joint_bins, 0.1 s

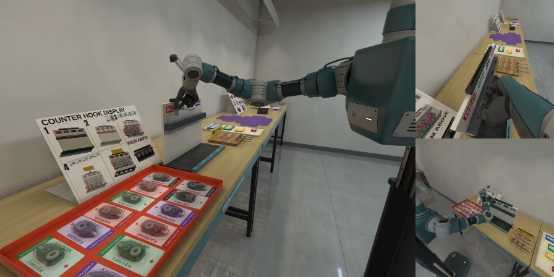R joints 73 35 -57 80 24 -112 139, 691 -295 275, 58 -6 -81, -25 -96 -10, 9, tips 15 31 124, 15 64 125, 6 45 63, -10 44 56, -22 41 51. Torso joints 713. Base. Camera 400 585 400, 16 -94 -28, -98 -18 2

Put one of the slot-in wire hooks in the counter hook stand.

126 128 128 127 127 130 130 0 128 128 128 128 128 128 128 128 128 128 128 128 128 128 128 128 128 128 128
